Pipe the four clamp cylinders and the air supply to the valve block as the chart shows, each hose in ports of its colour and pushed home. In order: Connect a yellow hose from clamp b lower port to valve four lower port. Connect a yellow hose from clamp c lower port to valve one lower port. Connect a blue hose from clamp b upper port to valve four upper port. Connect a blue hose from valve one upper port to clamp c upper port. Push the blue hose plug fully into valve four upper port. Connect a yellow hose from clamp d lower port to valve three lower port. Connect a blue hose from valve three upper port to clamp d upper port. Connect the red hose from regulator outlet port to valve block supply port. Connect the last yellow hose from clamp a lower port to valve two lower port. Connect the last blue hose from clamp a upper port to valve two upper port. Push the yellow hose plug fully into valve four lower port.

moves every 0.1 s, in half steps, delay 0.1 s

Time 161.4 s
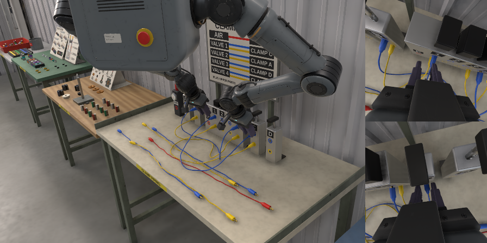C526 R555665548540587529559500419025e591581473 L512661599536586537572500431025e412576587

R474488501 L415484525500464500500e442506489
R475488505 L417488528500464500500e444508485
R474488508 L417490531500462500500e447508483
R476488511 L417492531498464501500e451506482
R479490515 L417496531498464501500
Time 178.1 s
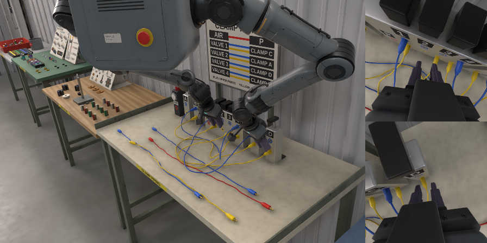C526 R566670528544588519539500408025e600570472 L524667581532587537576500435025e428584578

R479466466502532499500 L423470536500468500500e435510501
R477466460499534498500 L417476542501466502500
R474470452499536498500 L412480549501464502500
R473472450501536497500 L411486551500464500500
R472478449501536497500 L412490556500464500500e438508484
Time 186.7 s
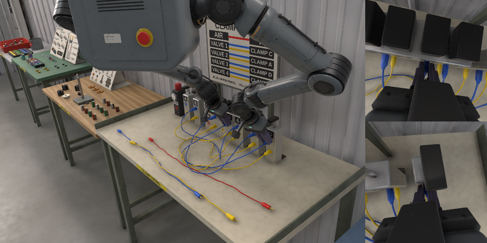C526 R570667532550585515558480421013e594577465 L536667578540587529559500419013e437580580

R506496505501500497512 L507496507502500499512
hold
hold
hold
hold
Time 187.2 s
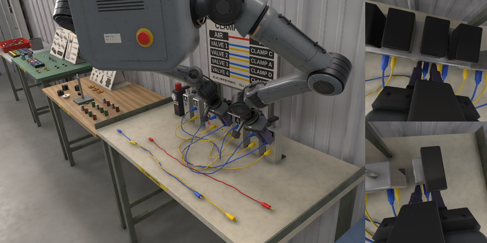C526 R570667532551585515558479421024e594577465 L536666579540587529559500419025e437579580

R499494498500504500500 L495492503502496499500
R492486491501510502500 L480480499502490499500
R481478479503518501500 L459474494502482499500
R474474462503526501500 L439474493500472500500
R476472451504532502500 L425476501500466500500
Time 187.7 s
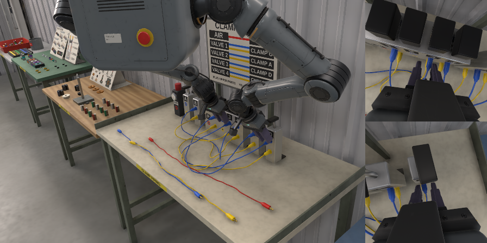C526 R568663529551585511550481415025e590580460 L530662578538586534567500426025e432581581

R479476442506534501500 L416480509500466500500e435520494
R479480437506536501500 L413484514500466500500e433518490
R480484436504536499500 L412488520501464502500e431522484
R481492430504536499500 L410494521501464502500
R484496431504534499500e496486466 L409498524500466500500
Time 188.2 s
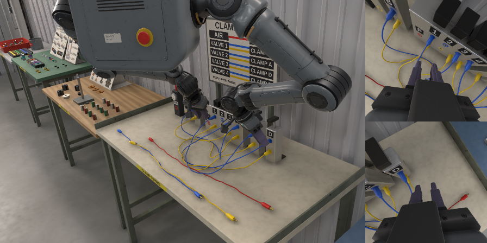C526 R562658512551586497519485403025e585580447 L507657581524586544587500451025e414586578

R486498430504534499500 L409502524500464500500
R484504431504534499500 L409506524500464500500
R487508431504534499500 L412508524500466500500
R488512430504536499500 L411510530501466502500
R488518430504536499500 L413514526500466500500
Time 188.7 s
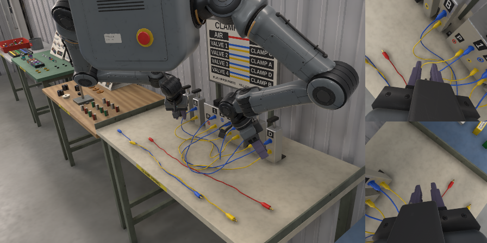C526 R558658493548586485486490401025e585575439 L482658588509586549598500483025e395591571

R490522432504534499500 L415518525500466500500e451496482
R490528436504534499500 L414524527500464500500e458494485
R492534440503534498500 L417530528500464500500e461492486
R491542445503534498500 L421538526500466500500
R492550452503534498500 L425546525500466500500
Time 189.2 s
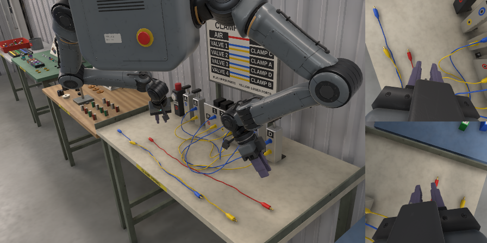C526 R555665477543586474457494410025e583571433 L461664595494587550599500513025e381590566

R494552463505536497500 L434552521500466500500
R493552473505536497500 L451556514500466500500
R496546483503532498500 L470554509500468500500
R497536492503528498500 L483544504500470500500
R499522496503522498500 L493528500500478500500
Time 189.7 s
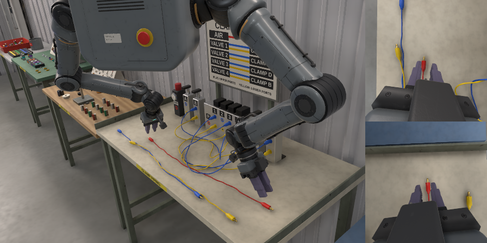C526 R553679468535586464430498428025e571577425 L445678600478587545590500544025e379591562

L499512498500490500500
hold
hold
hold
hold
R499518498 L499518503500498500500
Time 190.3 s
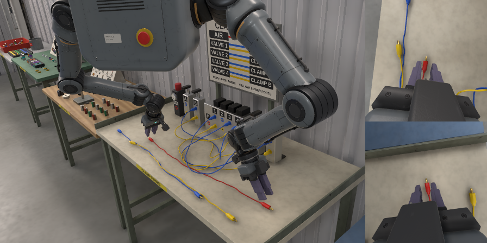C526 R553682467532587462424500436025e566578423 L444682600474587542585500553025e382593560

R497536499499502498500 L499536506501498502500
R497538499 L499536503
R498530501 L498528501
R500518500 L499520498
R500508500e483508497 L500510500
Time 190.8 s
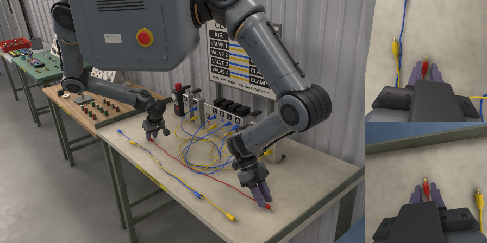C526 R553689467533586461423500436025e563583426 L444689600473586543585500553025e385593562

R500504500e485506496
Re495502496
R503500501500500500500
R501500502500500500475 L503500501500500500475
L500500500
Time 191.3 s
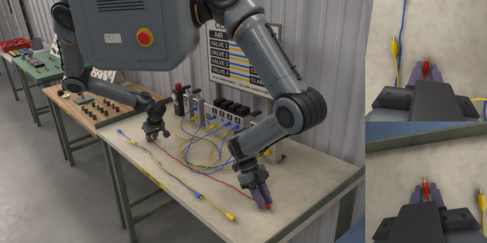C526 R553690467532586461423500436025e561584426 L444690600473586543585500553025e386593563

R500500500
hold
hold
hold
R500496500 L500498500
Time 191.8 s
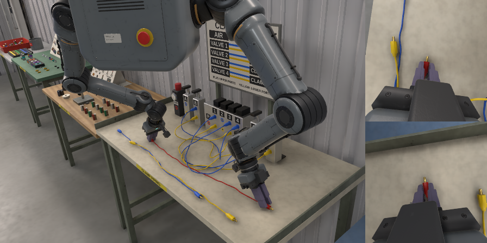C526 R553690467532586461423500436013e561584426 L444690600473586543585500553013e386593563

R498476504500496500500 L500488500500504500500
R498454511500490500500 L501474502498510501500
R492438527500482500500 L502460506498518501500
R483432546500474500500 L504452509499524503500
R477434565498472501500e559498557 L504446517498526504500
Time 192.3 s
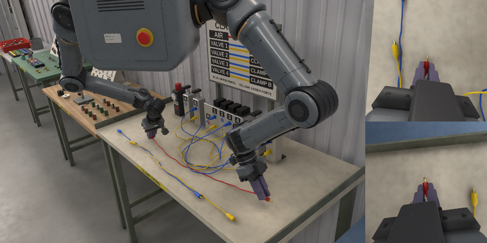C526 R552683469534586463427500432013e570580429 L445686601475587543587501549013e382592563

R471438578498474501500e530514554 L508444522498528504500
R464448588500474500500e511530558 L505446525498528504500
R463458594500472500500 L507450532499526506500e488480518
R463466598500472500500 L512454538501526504500e493480522
R462470599500472500500 L513456544499528503500e493480522
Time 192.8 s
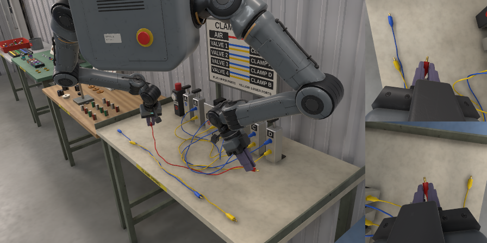C526 R544666491543587475449500414013e579585445 L446670607485586548597505522013e376586566

R461476602500472500500 L512464545498528504500e496480522
R461482602500472500500 L515468550499528503500
R463486601500474500500 L516474555499526503500
R461488602500474500500 L514478556501526504500
R462492604500472500500 L517484556501528504500
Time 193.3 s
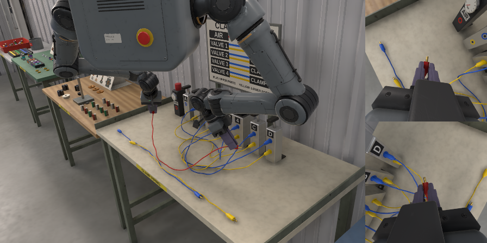C526 R533659519549586487473500404013e570597463 L450660620495586550600508496013e376580573

R462494604500472500500 L518490558499528503500
R462498604500472500500 L518496558499528503500
R462502604501472502500 L519502555502528503500e514476527
R462504604501472502500 L519506555502528503500e518478526
R462506604501472502500 L519512555502526503500e520484522
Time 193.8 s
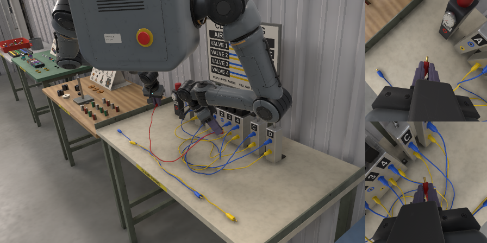C526 R523658548551586500500500400013e559604484 L455658636505586551595512470013e378573581

R462510604501472502500 L519518552501526502500
R464516603500472500500 L521522551501528502500
R465520601500472500500 L520528547502528503500
R467524600501472502500 L518534544502528503500
R470532598501472502500 L519540538502528503500
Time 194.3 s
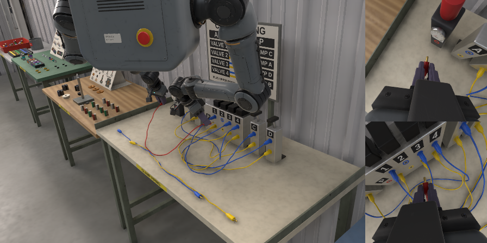C526 R513662577549586513526499403013e548603506 L460664650516586549583516447013e386571586

R472542597501472502500 L517544532502528503500
R480550584501472502500 L516546523504526502500
R488554567501472502500 L514542517504526502500
R498550543499474503500 L513534508501524502500
R503540522499478503500 L508524504501522502500
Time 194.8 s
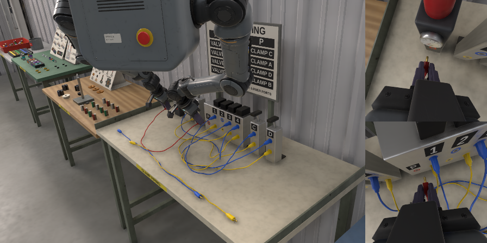C526 R507672599545586524548499412013e538595524 L465675658525585547568519429013e397574588

R503524508501488502500 L504512502
R501508502
L499500498500500500500
hold
hold
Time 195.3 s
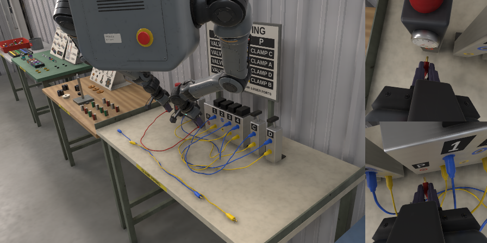C526 R507679604541586530559500419013e538594526 L466679659530585544558520421013e400575588

hold
R513500508499498498500 L516500509499500503500
R523500516 L527502518497500507500
R527500518 L530500518
R522500514 L522498514
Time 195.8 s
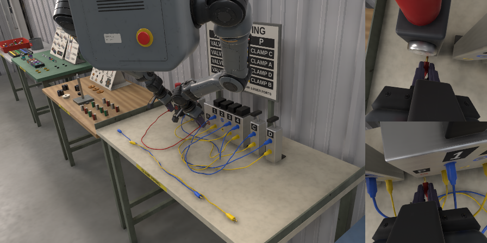C526 R510679606541586529559499420013e539594527 L470679662528586543557521421013e406575588

R521500512e510490510 L519498514
R529500517 L527496515
R535498519 L534492518
R537498518 L538488520
L537488518
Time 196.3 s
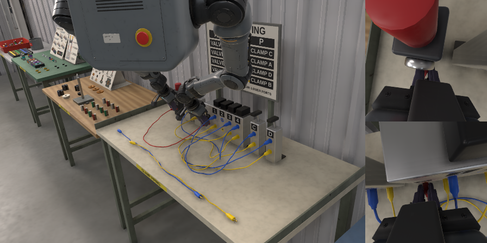C526 R514680609540587529560500420013e540592528 L473679664526587542557521421013e415574589

L529488514
R517498508 L517492508
R508500504 L507498503
R507500503 L506498501
L506498501
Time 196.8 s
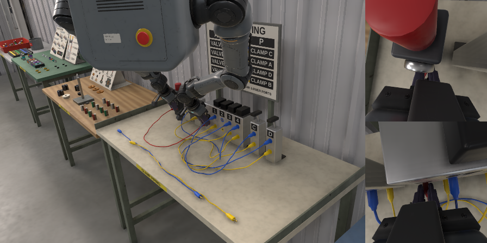C526 R514680609540587529560500420013e540592528 L474679664526587543557521421013e416575589

L508498502501500497500
hold
R508498502501500497515 L508498502501500497515
R508498502501500497512 L506498501501500497512
hold
L506498501
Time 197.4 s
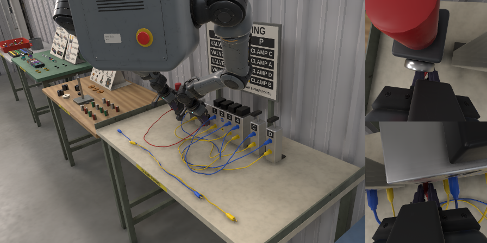C526 R514680609540587529560499420014e540592528 L474679664527586543558521421014e415575588

hold
hold
R500498500502502499500 L502496503
R490482490500506500500 L497488499500494500500e484490509
R482466474500510500500 L490476492500488500500e462486509
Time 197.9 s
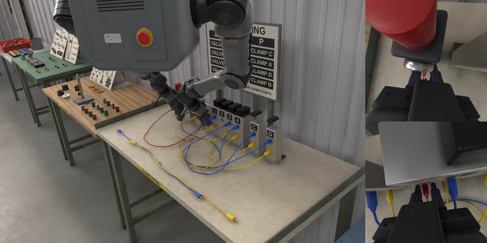C526 R514679608542586529559499419025e540592528 L474679664527586543558521421025e414575588

R480458450500518500500 L479470483499480498500
R482456428500524500500 L469472473498472497500
R489466406500528500500 L467476462498468497500
R499474393500530500500 L465478456498468497500
R507486383499530498500 L463484453498468497500
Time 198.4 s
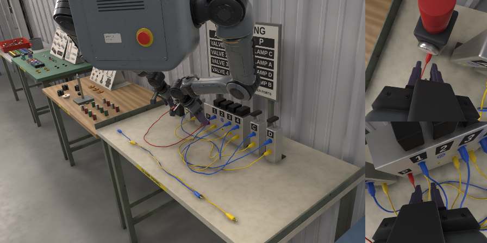C526 R510668591546586521541500409025e544598517 L467671658518586547576518437025e400573589

R510494384499528498500 L463492450498470497500
R514500386499528498500 L464494452499470496500e459506482
R518506385500530500500 L463498450499468496500e463506482
R521512386500530500500 L465504449498468497500e469512480
R523514389499528498500 L465506449498468497500e472514478
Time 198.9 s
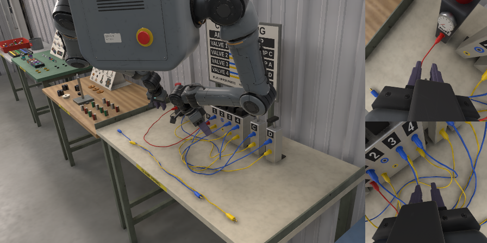C526 R514667559549587508515500401025e552604498 L457669644507586550592514463025e386574584

R520514399499528498500e522502436 L468506454499468496500
R519514411500528500500e515500441 L470506460499468496500
R516512431500526500500 L477506467501470497500
R513508452499522498500 L484504477501476497500
R506504477499514498500 L492502488499486498500
